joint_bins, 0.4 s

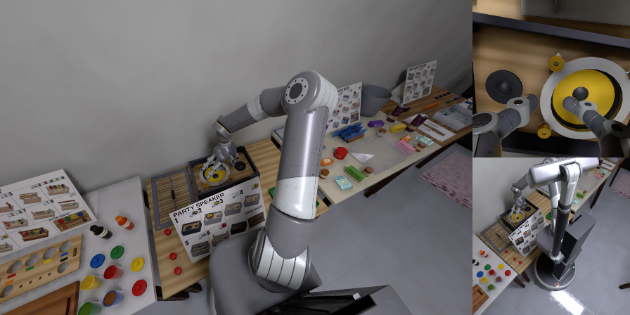R joints 37 45 47 110 -61 53 -77, 572 -3 184, 1 0 -100, -16 99 0, 32, tips 0 -29 176, 30 125 157, 0 27 178, -30 125 157. Torso joints 816. Base. Camera 13 131 941, 61 -21 -77, -32 -95 0

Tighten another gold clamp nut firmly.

135 112 126 157 136 108 171 53 128 128 128 128 128 128 128 128 128 128 128 128 128 128 128 128
